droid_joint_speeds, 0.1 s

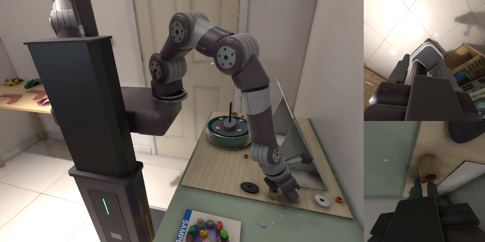R joints 118 43 54 67 98 26 31, -60 -619 828, 24 -47 -85, 90 45 1, 17. L joints 36 17 16 127 0 20 0, 294 356 1006, 0 0 -100, 58 -82 0, 66. Torso joints 785. Base. Camera -603 -441 1367, 84 27 -47, 28 -96 -6

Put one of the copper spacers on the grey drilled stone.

[0.03, -0.22, 0.00, 0.20, -0.07, 0.01, 0.04, 1.00, 0.00, 0.01, 0.00, -0.01, 0.00, 0.00, -0.01, 0.30, 0.002, 0.000, 0.000, 0.00]
